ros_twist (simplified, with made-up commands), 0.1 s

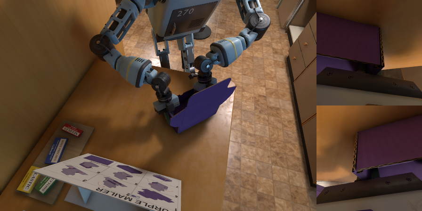R 549 -312 782, 46 7 -88, -14 99 0, 9. L 514 -89 782, 46 6 -89, -13 99 0, 9. Base. Camera 935 -532 1544, -53 21 -82, 36 93 1

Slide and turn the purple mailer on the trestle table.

right_twist: {linear: {x: 0.000, y: 0.000, z: 0.000}, angular: {x: 0.00, y: 0.00, z: 0.00}}
right_gripper: {position: 0.008}
left_twist: {linear: {x: 0.000, y: 0.000, z: 0.000}, angular: {x: 0.00, y: 0.00, z: 0.00}}
left_gripper: {position: 0.007}
cmd_vel: {linear: {x: -0.013, y: -0.153}, angular: {z: 0.43}}
